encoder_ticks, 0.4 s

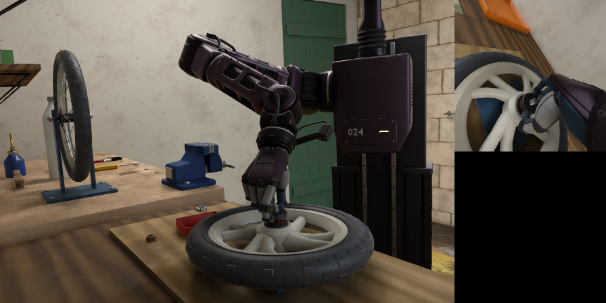R joints 114 36 -127 119 56 -59 96, 502 -96 91, -1 0 -100, 100 1 -1, 18, tips 14 18 90, 14 60 91, 5 37 54, -8 34 48, -18 34 43. Torso joints 637. Base. Camera 1036 119 278, -87 -48 -12, -48 88 -6
3348,2453,604,3400,2682,1382,3137,18,14,18,90,14,60,91,5,37,54,-8,34,48,-18,34,43,637,0,0,2048

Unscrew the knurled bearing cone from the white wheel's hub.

3359,2534,568,3326,2906,1701,2478,3,14,25,88,15,51,88,5,38,53,-8,35,47,-18,35,43,636,0,0,2048
